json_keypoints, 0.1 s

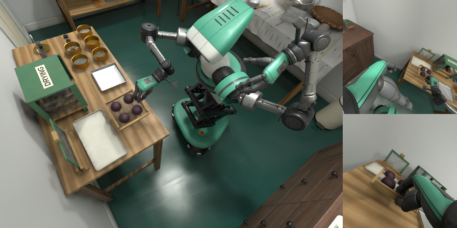R 575 43 111, 45 8 -89, 88 16 46, 5, tips 15 35 124, 24 55 125, 6 54 126, -10 43 56, -21 38 54. L 244 286 432, 46 -63 -63, -65 -72 24, 96, tips 15 12 123, 21 -106 124, 4 -106 125, -13 -107 122, -28 -104 102. Base. Camera 699 576 891, -27 -43 -86, -91 41 8
{"right": {"points": [521.6, 32.5, 217.6, 564.5, 40.8, 105.1, 586.1, 44.6, 116.4], "thumb": [14.7, 34.9, 123.8], "index": [23.9, 54.6, 125.1], "middle": [6.1, 54.5, 125.5], "ring": [-10.1, 43.4, 55.9], "little": [-20.7, 38.5, 53.7]}, "left": {"points": [189.6, 360.9, 508.3, 206.3, 244.2, 446.1, 282.2, 327.4, 418.4], "thumb": [15.0, 12.0, 123.1], "index": [21.1, -105.6, 124.2], "middle": [3.9, -106.2, 125.3], "ring": [-12.6, -106.9, 121.5], "little": [-28.2, -104.4, 102.2]}, "base": [0.0, 0.0, 0.000]}

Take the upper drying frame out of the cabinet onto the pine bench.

{"right": {"points": [506.1, 73.8, 206.8, 551.6, 82.7, 95.7, 569.1, 85.8, 104.9], "thumb": [16.8, 55.1, 116.3], "index": [21.4, 44.2, 121.1], "middle": [5.7, 43.5, 120.0], "ring": [-10.3, 43.6, 55.4], "little": [-20.1, 38.4, 54.1]}, "left": {"points": [189.4, 361.2, 508.2, 206.0, 244.4, 446.2, 282.0, 327.6, 418.4]}}
